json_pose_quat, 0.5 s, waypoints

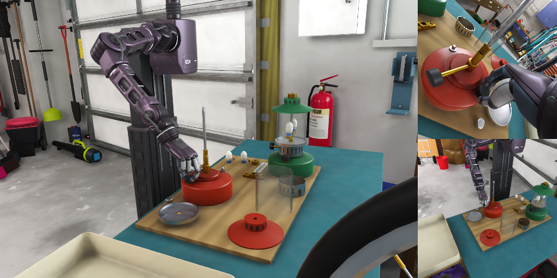R 385 -503 912, 1 0 -100, 100 -9 0, 22, tips 13 23 105, 20 57 106, 5 57 105, -8 34 55, -18 33 50. Base. Camera 861 -1261 1281, -45 85 -28, 89 46 -4
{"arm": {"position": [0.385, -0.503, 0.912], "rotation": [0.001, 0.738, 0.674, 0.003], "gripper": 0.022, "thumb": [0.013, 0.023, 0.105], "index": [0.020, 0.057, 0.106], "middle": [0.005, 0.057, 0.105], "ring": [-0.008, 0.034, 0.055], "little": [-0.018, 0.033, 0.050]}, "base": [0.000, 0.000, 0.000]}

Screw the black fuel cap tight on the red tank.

{"arm": {"position": [0.385, -0.502, 0.912], "rotation": [-0.004, 0.760, 0.650, 0.001], "gripper": 0.004, "thumb": [0.016, 0.049, 0.094], "index": [0.018, 0.041, 0.101], "middle": [0.005, 0.043, 0.100], "ring": [-0.008, 0.034, 0.051], "little": [-0.017, 0.033, 0.046]}}
